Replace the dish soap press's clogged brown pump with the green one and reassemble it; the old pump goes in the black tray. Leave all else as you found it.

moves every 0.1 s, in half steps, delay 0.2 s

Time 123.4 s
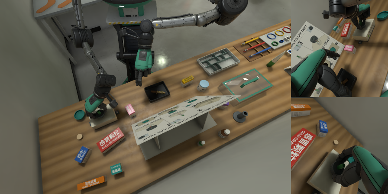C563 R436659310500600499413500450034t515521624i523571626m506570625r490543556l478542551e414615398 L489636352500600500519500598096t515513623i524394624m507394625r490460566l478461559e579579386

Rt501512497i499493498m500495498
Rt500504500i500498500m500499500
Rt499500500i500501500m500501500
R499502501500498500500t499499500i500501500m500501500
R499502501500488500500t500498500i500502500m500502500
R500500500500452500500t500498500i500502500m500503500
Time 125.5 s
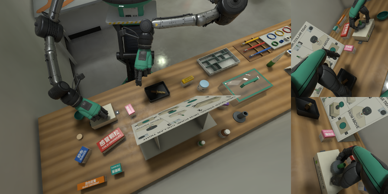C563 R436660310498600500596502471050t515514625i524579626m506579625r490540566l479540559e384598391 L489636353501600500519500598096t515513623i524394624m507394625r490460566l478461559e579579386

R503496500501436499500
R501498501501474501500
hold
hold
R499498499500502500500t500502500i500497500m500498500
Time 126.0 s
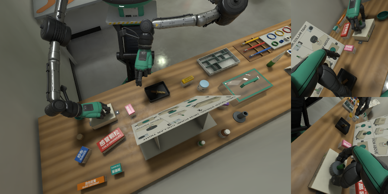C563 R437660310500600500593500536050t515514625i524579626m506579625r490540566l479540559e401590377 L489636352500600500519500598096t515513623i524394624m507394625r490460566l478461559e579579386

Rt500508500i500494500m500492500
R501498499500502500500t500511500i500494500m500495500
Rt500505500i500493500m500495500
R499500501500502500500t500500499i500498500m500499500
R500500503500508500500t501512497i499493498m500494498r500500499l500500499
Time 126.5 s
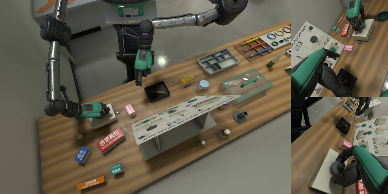C563 R437659310500600500593500536039t515520625i524574626m506573625r490540566l479540559e402590376 L489636352500600500519500598096t515513623i524394624m507394625r490460566l478461559e579579386

R500500500500542500500t502525493i499488496m500489496r500500497l500500497
R499502499499580499500t503533490i498485496m500486495l501500497
R497500500497598500500r500500497
R497500500497600500500t503532490i498484496m499485495r500500497l501501498
R499502499499598499500t503530490l500501498
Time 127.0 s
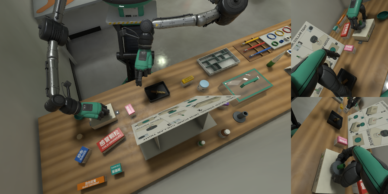C563 R436660310499600500600501506034t515522624i524571625m506571625r490540563l479540557e392595384 L489636352500600500519500598096t515513623i524394624m507394625r490460566l478461559e579579386

R499502499499596499500t503526492i498486496m500486495r500500497l500500498
R499502499499596499500t503524493i498487497m500488496l500500498e483526552
R499502499499598499500t502521494i498488497m500489497r500501497l500501498
R499502499497598500500t502520495i498489498m499490497l500501498
R499504499499600501500
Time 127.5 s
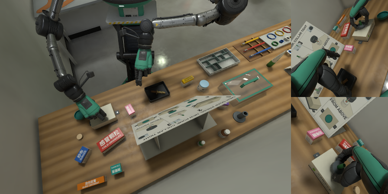C563 R436660310500600500567501425034t515522624i524571625m507571625r490540559l479540553e380602401 L489636353500600500519500598096t515513623i524394624m507394625r490460566l478461559e579579386

R499504499499602501500t502519495i498490498r499501499l500501499
R499502499499604501500m500491497
R499502499499602501500r500501499
R499502499500602500500t502522494i499489497m500490497r500501499
R499502501501602501500t502524494i499488497m500489497r500502499e591508460
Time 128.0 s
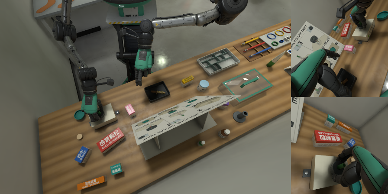C563 R436660310500600500481500402034t516522624i524571626m506571625r490541557l478542551e392613406 L489636353500600500519500598096t515513623i524394624m507394625r490460566l478461559e579579386

R499500501500600503500t502525493
R501500501500570503500e559490463
Rt502524494i498489497
R499500501
Rt503522494i498490497m499490496
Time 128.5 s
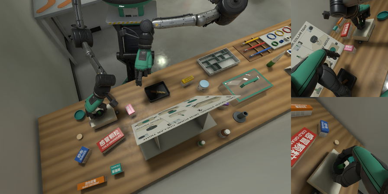C563 R436660310500600499414500449034t515522624i524570625m507571625r490543556l478542551e413615398 L489636352500600500519500598096t515513623i524394624m507394625r490460566l478461559e579579386

Rt502518496i498491498m499491497
Rt500508499i499496499m500496499
Rt499500500i501500500m501500500
Rt499499500i501501500m501501500
R499500501500496500500t499499500i500502500m500502500
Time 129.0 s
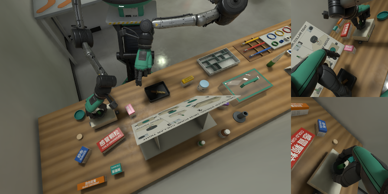C563 R436660310500600500413500451035t515521624i524571625m506571625r490543556l478542551e414615397 L489636352500600500519500598096t515513623i524394624m507394625r490460566l478461559e579579386

R500502500500466500500t500498500i500502500m500502500
R499502499500426500500t500496500i500505500m500505500
R499500499503404500500t500494500i500506500m500506500r500499502l500500503
R500500500503398500500t500496500i499505500r500498506l501498505
R500500500500398500500t500499500r500499504l501497506e406472523
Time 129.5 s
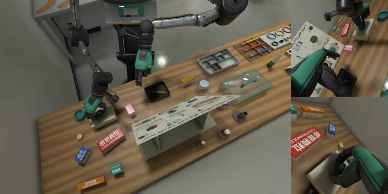C563 R436660310500600500435500424044t515516624i525576625m507576625r490543556l478542551e407616400 L489636352500600500519500598096t515513623i524394624m507394625r490460566l478461559e579579386

R500500500500398497500r500498506
R500498500501398499500r500499505l500500502
R501496499501398499500r500499503l500500502
R501496499500400497500r500500502
R499496499500402497500
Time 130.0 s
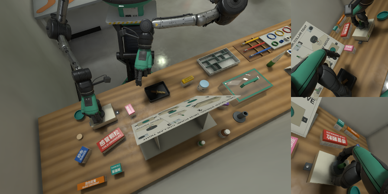C563 R436660310498600501523501403050t515514624i524579625m507579625r490540565l479540558e385608405 L489636353500600500519500598096t515513623i524394624m507394625r490460566l478461559e579579386

R499496499500404497500
R501496499501404499500
R504496499503402497500
R504496499503400497500
R503496500501398499500
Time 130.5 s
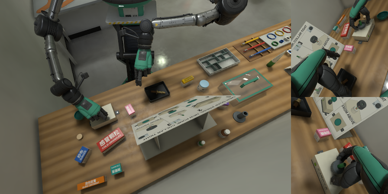C563 R436660310498600500590502457050t515514624i524579625m507579625r490540566l479539559e381599396 L489636353501600500519500598096t515513623i524394624m507394625r490460566l478461559e579579386

R503498500500398500500
R503496500500424500500
R501496501501464501500
R499498501501492501500
hold
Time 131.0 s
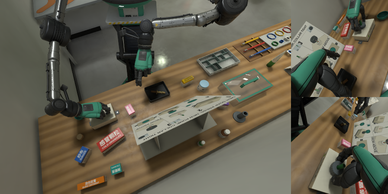C563 R437660310500600500594500535050t515514624i524579625m507579625r490540566l479539559e400591378 L489636352500600500519500598096t515513623i524394624m507394625r490460566l478461559e579579386

Rt500501500i500499500m500499500
Rt500506500i500494500m500494500
Rt500507500i500493500m500493500
Rt501509499i500496500m499496499r500500499
R500498503500502500500t500501500i500498500m500498500r500500501
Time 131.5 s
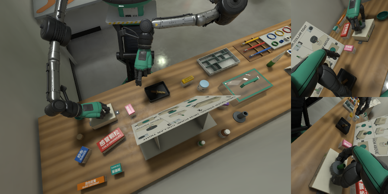C563 R436660310500600500593500536043t515517624i524576625m507576625r490540566l479539559e402590376 L489636353500600500519500598096t515513623i524394624m507394625r490460566l478461559e579579386

Rt500501500
R500500500500502500500t501514497i499492498m500493498r500500499l500500499
R500502500500528500500t502526493i499487497m499487496r500500497l501500497
R500502500500566500500t503531490i498485496m499485495
R497500500499592499500r500500497l501501497
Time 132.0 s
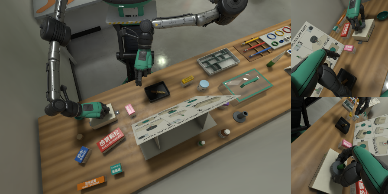C563 R437660310500600500595500532035t515521624i524571625m506572625r490540565l478539559e401590377 L489636353500600500519500598096t515513623i524394624m507394625r490460566l478461559e579579386

R497500500497600500500t503532490i498484496m500485495r500500497
R499502499497600500500t503531490r500500497l500500498
R499502499499598499500t503529491i498485496m500486495r500500497l500500498
R499502499499598499500t503525493i498487497m500488496l500500498e472522555
R499504499497596500500t502523494i498488498m500489497r500501497l500501498
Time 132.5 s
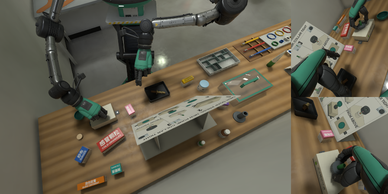C563 R436660310499600501587501451033t515523624i524571625m506571625r490540561l479540554e383599394 L489636353500600500519500598096t515513623i524394624m507394625r490460566l478461559e579579386

R499504499497596500500t502521495i498489498m500490497l500501498e515540539
R500504500499600501500t502520495i498490498
R499504499499602501500t502518496m500491498r499501499l500501499
R499504499499602501500i499491498r499501499
R500504500499602501500
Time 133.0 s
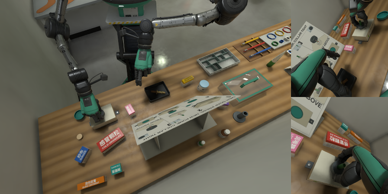C563 R436660310500600501516500401034t515522624i524571625m506571625r491541557l479541551e383607405 L489636353500600500519500598096t515513623i524394624m507394625r490460566l478461559e579579386

R499504501499602501500m500492497r500501499
R499502501500602503500e594514468
R500502500501602501500e590496452
R501502501500584503500
R500500503500544503500t502520495i498491498m500491497r500501499
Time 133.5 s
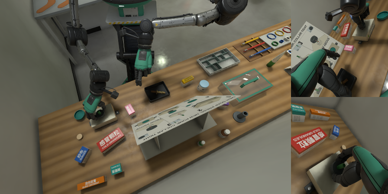C563 R436660310501600500430500428034t515522624i524571625m506571625r490542556l478542551e404616403 L489636353500600500519500598096t515513623i524394624m507394625r490460566l478461559e579579386

R500500503501514501500
hold
Rt503521495i498490498m500490497
Rt501512498i499494499m500494499
R500502500t500501500i500499500m500499500
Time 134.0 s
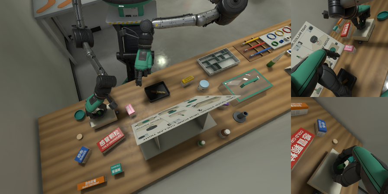C563 R436660310500600500412500452034t515522624i524571625m506571625r490543556l478542551e414615397 L489636352500600500519500598096t515513623i524394624m507394625r490460566l478461559e579579386

R500502500500498500500t499499500i500501500m500501500
Rt499499500i500502500m500502500
R500502500500480500500t500498500i500502500m500502500
R499502499501440501500t500498500i500502500m500503500e440504524
R497500500501410501500t500494500i500506500m500506500r500499502l500499501
R497498500500400500500r500498506l501498505
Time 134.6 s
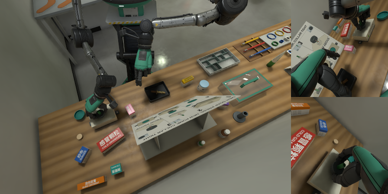C563 R436660310500600500415500447039t515520624i524573626m506574626r490543556l478542551e413615398 L489636353500600500519500598096t515513623i524394624m507394625r490460566l478461559e579579386

R500498500501398499500r500499505l500499504
R500498500501398499500t500499500i499501500r500499503l500499502e411466516
R499498499501398499500r500498504l501498503
R499498499501398499500
R500498497500400497500
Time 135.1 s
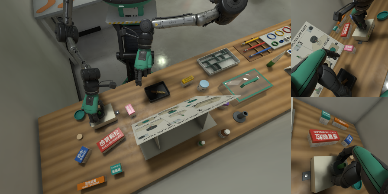C563 R436661310499600501488501401050t515514624i524579626m506580626r490541561l478540555e390612405 L489636353500600500519500598096t515513623i524394624m507394625r490460566l478461559e579579386

R499496499500402497500r500500502l500500501
R499496499500404497500
R500494497500404497500r500501501l500501501
R503496497501402499500r500501501
R501496499501400499500l500501501
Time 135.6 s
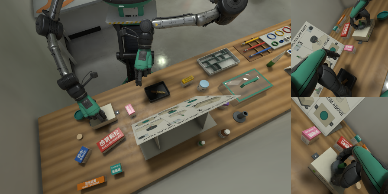C563 R436661310499600500571501430051t515514624i523579626m506580626r490539565l479538558e379600399 L489636353500600500519500598096t515513623i524394624m507394625r490460566l478461559e579579386

R503496500501400499500
R503496500501402499500
R503496500501412499500
R501496501500446500500
R500496500
